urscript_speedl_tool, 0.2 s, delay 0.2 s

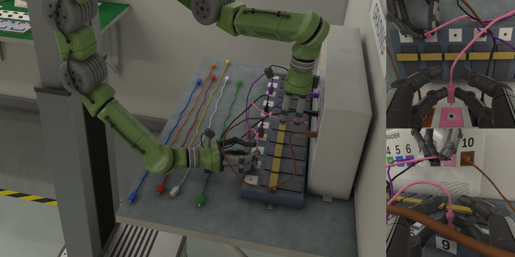R 179 745 1005, 99 -1 11, 11 -2 -99, 23, tips 18 -19 147, 18 20 147, -18 10 145, -18 -12 145. L 278 648 1041, -4 100 1, 29 0 96, 23, tips 18 20 146, 18 -19 146, -18 -10 146, -18 12 146. Base. Camera 816, 1 55 83, 100 -2 0

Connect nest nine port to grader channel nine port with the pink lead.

speedl(in_tool([0.000, 0.000, 0.000, 0.00, 0.00, 0.00]), a=5) # right
rq_move(209) # right
set_thumb([0.000, 0.000, 0.000]) # right
set_index([0.000, -0.005, -0.003]) # right
set_middle([0.000, 0.069, 0.099]) # right
set_ring([0.000, -0.068, 0.106]) # right
speedl(in_tool([-0.024, 0.001, -0.004, 0.00, 0.00, 0.00]), a=5) # left
rq_move(209) # left
set_thumb([0.000, 0.000, 0.000]) # left
set_index([0.000, 0.000, 0.000]) # left
set_middle([0.000, 0.000, 0.000]) # left
set_ring([0.000, 0.000, 0.000]) # left
set_base([0.000, 0.000, 0.00])
